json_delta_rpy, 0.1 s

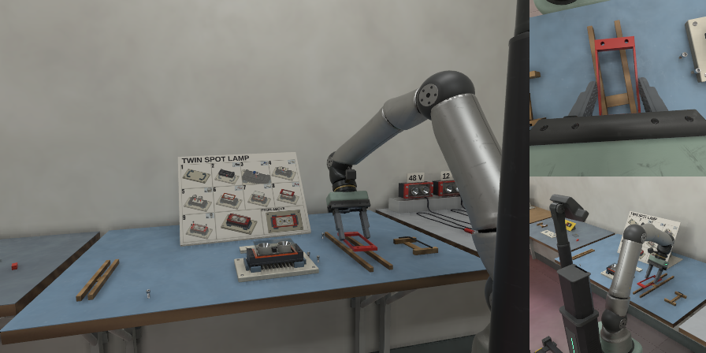R 409 120 50, -54 4 -84, 8 100 0, 59. Base. Camera -338 483 318, 98 -16 -13, -16 -99 -3

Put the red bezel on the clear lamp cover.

{"arm": {"position": {"x": 0.1, "y": 0.0, "z": 9.7}, "grip": 0.46}}
